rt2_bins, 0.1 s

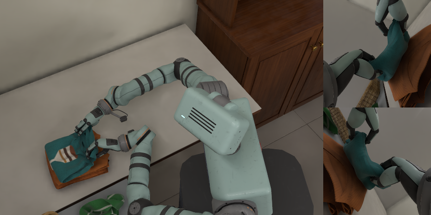R 571 -255 87, 65 29 -70, 44 61 66, 4, tips 16 33 103, 18 51 105, 3 49 104. L 524 -147 86, 65 28 -71, -75 8 -66, 3, tips 11 -35 103, 18 -50 105, 3 -52 105. Base. Camera 329 569 1331, -5 -60 -80, -100 7 1

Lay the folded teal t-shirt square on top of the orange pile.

0 126 128 124 128 128 128 255 128 128 128 128 128 128 128 128 128 127 127 124 128 128 128 255 128 128 128 128 128 128 128 128 128 128 128 128
